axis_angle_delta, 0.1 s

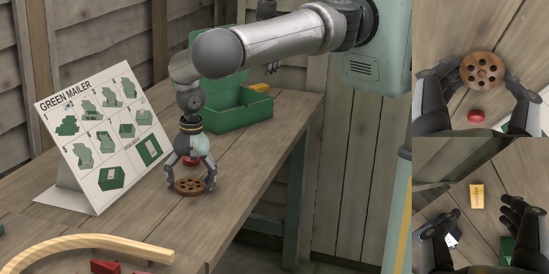R 712 -294 109, 11 -11 -99, -99 8 -12, 76, tips 0 -47 145, 23 46 146, 0 46 147, -23 45 146. L 323 445 17, 0 0 -100, 68 73 0, 82, tips 0 53 145, 23 -43 146, 0 -47 146, -23 -39 146. Base. Camera -632 1334 702, 66 -65 -39, -70 -71 1

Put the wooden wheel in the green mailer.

right position: 0.0 0.0 0.0; gripper: 7.6; thumb: 0.0 -0.1 -0.1; index: 0.0 0.0 0.0; middle: 0.0 0.1 0.0; ring: 0.0 0.0 0.0
left position: 0.0 0.0 0.8; rotation: 0.79 -0.62 0.05 0.1; gripper: 8.0; thumb: 0.0 0.0 0.0; index: 0.0 0.4 0.0; middle: 0.0 0.1 0.0; ring: 0.0 0.5 0.0
base: 0.0 0.0 0.0
